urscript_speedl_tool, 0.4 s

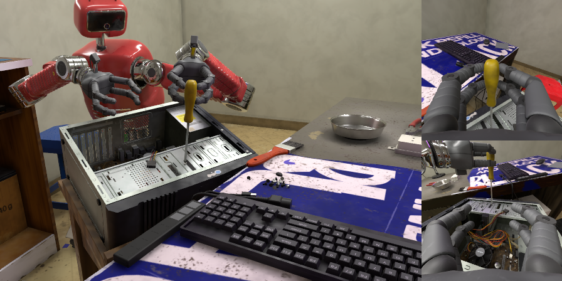R -240 237 1018, 76 31 -57, -63 13 -76, 70, tips 18 -43 146, 18 43 147, -18 43 147, -18 -43 147. L -50 183 857, 1 25 -97, -99 -9 -4, 20, tips 19 17 145, 18 -18 145, -18 -17 146, -18 17 145. Camera 1104, -1 33 94, 100 2 0

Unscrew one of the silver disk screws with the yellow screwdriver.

speedl(in_tool([0.000, 0.000, 0.000, 0.00, 0.00, 0.00]), a=5) # right
rq_move(112) # right
set_thumb([0.000, 0.000, 0.000]) # right
set_index([0.000, 0.000, 0.000]) # right
set_middle([0.000, 0.000, 0.000]) # right
set_ring([0.000, 0.000, 0.000]) # right
speedl(in_tool([-0.001, -0.002, 0.002, 0.41, 0.00, 0.00]), a=5) # left
rq_move(246) # left
set_thumb([0.000, 0.000, 0.000]) # left
set_index([0.000, 0.000, 0.000]) # left
set_middle([0.000, 0.000, 0.000]) # left
set_ring([0.000, 0.000, 0.000]) # left
